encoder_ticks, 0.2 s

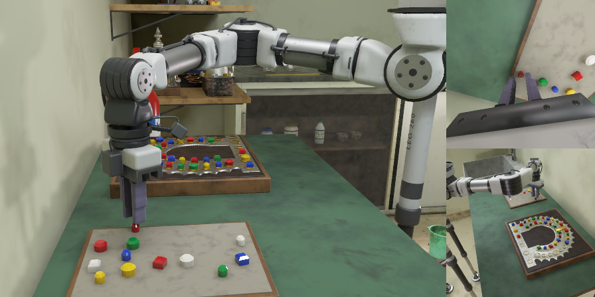R joints 44 96 -96 98 95 -84 23, 762 40 49, 0 0 -100, -51 86 0, 21. Torso joints 595. Base. Camera 743 753 364, -17 -94 -28, -98 18 1
2553,3141,958,3167,3130,1097,2305,21,595,0,0,2048

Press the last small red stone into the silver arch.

2552,3129,948,3169,3116,1105,2309,21,595,0,0,2048
